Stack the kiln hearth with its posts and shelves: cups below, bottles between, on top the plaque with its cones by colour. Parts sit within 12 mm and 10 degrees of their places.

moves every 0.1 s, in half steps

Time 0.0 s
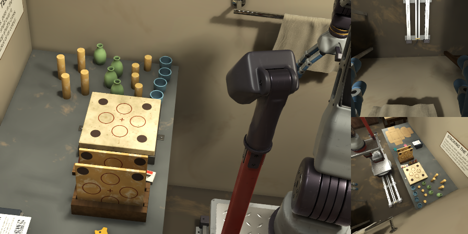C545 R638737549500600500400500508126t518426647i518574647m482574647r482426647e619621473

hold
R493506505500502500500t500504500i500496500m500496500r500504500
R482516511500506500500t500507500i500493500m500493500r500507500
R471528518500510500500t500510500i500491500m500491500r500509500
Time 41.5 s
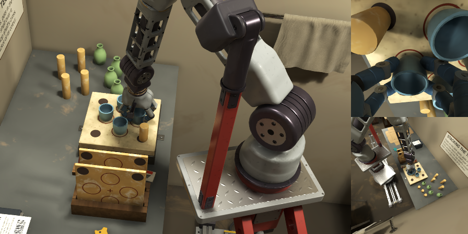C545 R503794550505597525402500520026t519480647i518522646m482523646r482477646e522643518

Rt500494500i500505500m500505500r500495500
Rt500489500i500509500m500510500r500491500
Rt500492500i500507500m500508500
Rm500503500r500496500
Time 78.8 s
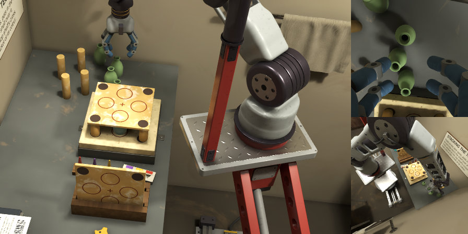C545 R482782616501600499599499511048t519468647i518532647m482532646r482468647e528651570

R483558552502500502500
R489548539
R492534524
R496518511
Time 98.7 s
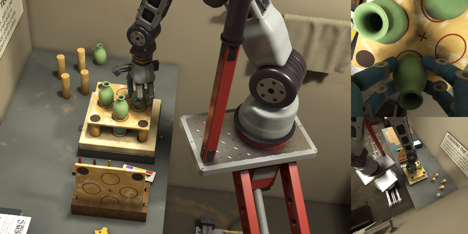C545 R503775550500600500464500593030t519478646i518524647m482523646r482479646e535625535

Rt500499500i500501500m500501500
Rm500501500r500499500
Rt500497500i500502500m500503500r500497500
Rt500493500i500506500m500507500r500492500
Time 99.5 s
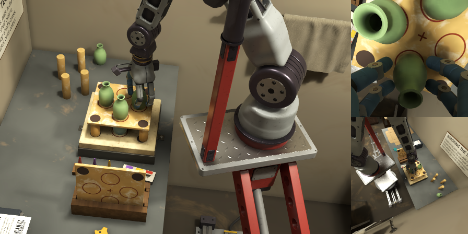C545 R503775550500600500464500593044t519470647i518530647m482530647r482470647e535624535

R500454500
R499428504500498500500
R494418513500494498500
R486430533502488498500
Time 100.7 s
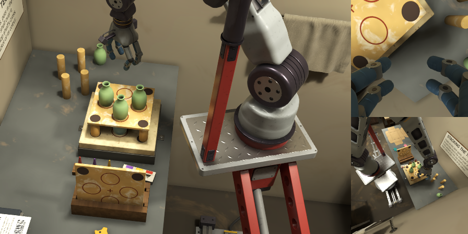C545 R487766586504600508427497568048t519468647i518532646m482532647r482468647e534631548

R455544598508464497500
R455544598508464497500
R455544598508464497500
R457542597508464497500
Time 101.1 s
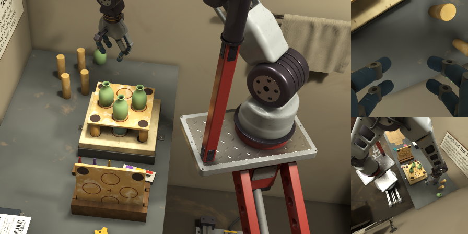C545 R478775606504599513412497547048t519468647i518532646m482532647r482468647e526644559

R457542597508464497500
R455542600508464497500
R457544595508464497500
R458544593508466497500
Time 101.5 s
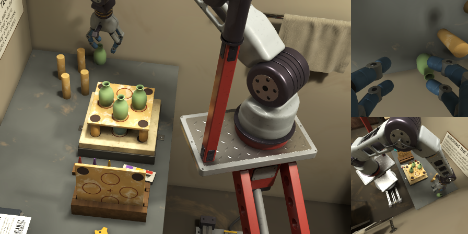C545 R469784627503598518403499523048t519468647i518532646m482532647r482468647e520660569

R464542582506470497500
R472536560504478497500
R484526535504486499500
R491512516
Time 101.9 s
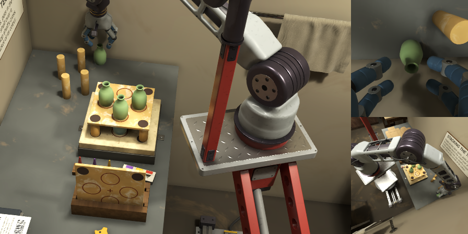C545 R463791640502598521400501507048t519468647i518532646m482532647r482468647e518673576

hold
hold
hold
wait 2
R500500498
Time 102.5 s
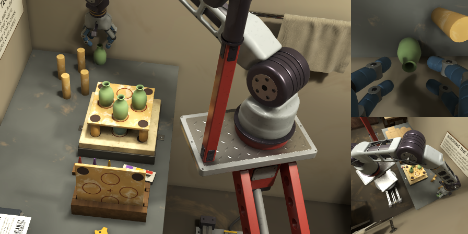C545 R462792640501598522400500506048t519468647i518532646m482532647r482468647e517674576

hold
hold
hold
R500518502
R501538504
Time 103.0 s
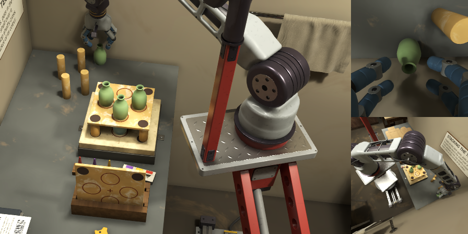C545 R462793640501598522400500506048t519468647i518532646m482532647r482468647e517674576

R503560504
R502566502t500502500i500499500m500498500r500502500
R500562502t500505500i500496500m500495500r500505500
R500550500
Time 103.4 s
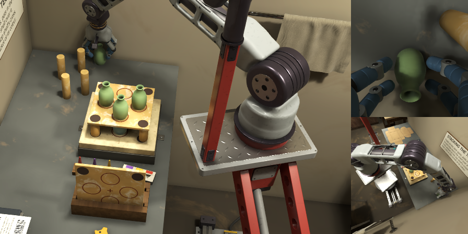C545 R463806641501598522400500506043t519471647i518530646m482529647r482471647e515683578

R500528500t500505500i500496500m500495500r500505500
Rt500505500i500496500m500495500r500505500
Rt500505500i500496500m500495500r500505500
Rt500505500i500496500m500495500r500505500
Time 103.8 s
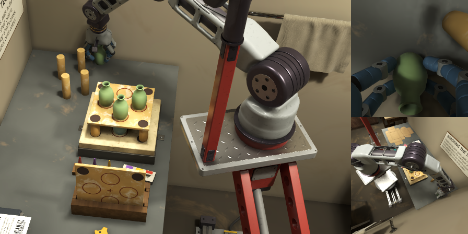C545 R463809641501598522400500506033t519476647i518526646m482525647r482476647e515686579

Rt500499500i500496500m500500499r500505500
Rt500503499i500496499m500495498r500504499
R500498500t500508497i500490497m500488496r500510496
R500482500t500513496i500484495m500482495r500516494
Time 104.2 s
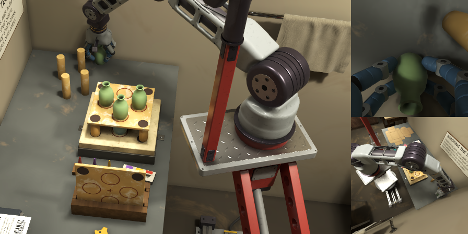C545 R463809641501598522400500506031t519477646i518524646m482524646r482478646e515686578

R500460498m500483495
R499434496500502500500
R502420489500506500500
R512426467500518498500
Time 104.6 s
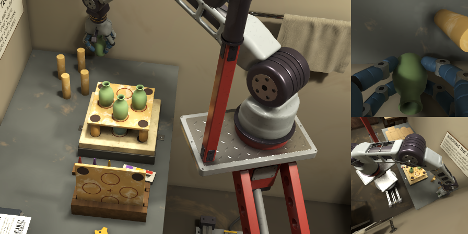C545 R463795639502598522400500509029t519478646i518523646m482522646r482479646e516677576

R519446446500528498500
R524464431500536500500
R527470428500540500500
R527472426498542500500
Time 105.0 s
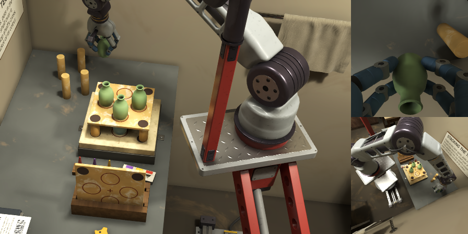C545 R468787625508597521406500534029t519478646i518523646m482522646r482479646e518664569

R525474426498542500500
R525474424500540500500
R527472424500540498500
R527472426498540498500
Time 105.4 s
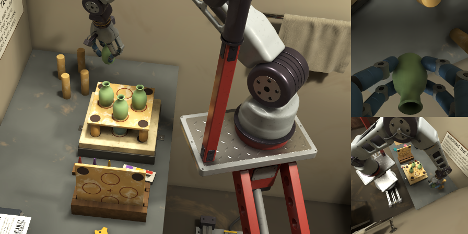C545 R474782610513598518420500559029t519478646i518523646m482522646r482479646e519654561

R527474426498542498500
R527474426500540500500
R527474426500540500500
R527472426500540500500
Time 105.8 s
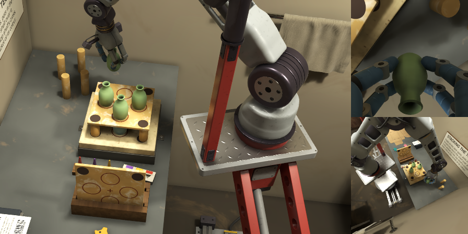C545 R479777596517598514437500577029t519478646i518523646m482522646r482479646e521645554

R525474426498542498500
R527474426498542498500
R527474426500540500500
R527472426500540500500
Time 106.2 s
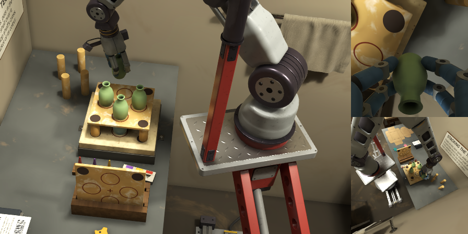C545 R484772581520598509462500592029t519478646i518523646m482522646r482479646e524638546

R525474426500540500500
R524484433498538498500
R523494439498532498500
R517512458498522500500
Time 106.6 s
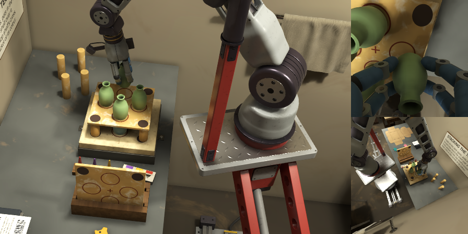C545 R490769566522597502489500599029t519478646i518523646m482522646r482479646e527632540

R508526476500512500500
R503524493
hold
hold
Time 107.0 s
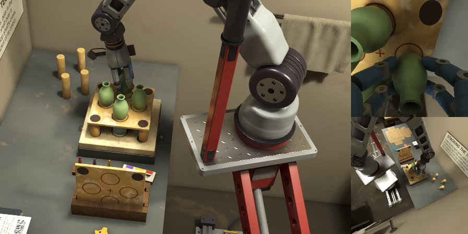C545 R491772564523597502492500600029t519478646i518523646m482522646r482479646e525634540

hold
R500506498
R500512498t499511496i501485495m501485496r501513496
R500514498
R502514500t499508497i501489497m501489497r501510497
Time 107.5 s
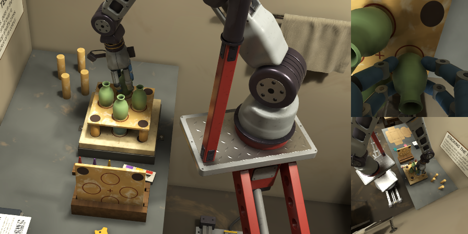C545 R491774564522597501492500600029t519478646i518523646m482522646r482479646e524635540

R500508500500502500500t500503499i500496499m500496499r500503499
Rt500499500i500501500m500500499r500499500
Rm500501500
Rt500499500i500501500
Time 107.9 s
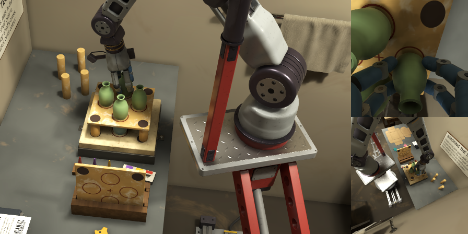C545 R491775564523597501493500600031t519477646i518524646m482524646r482478646e524635541

Rm500501500r500499500
Rt500497500i500503500m500503500r500497500
Rt500493500i500506500m500506500r500493500
Rt499494500r500493500
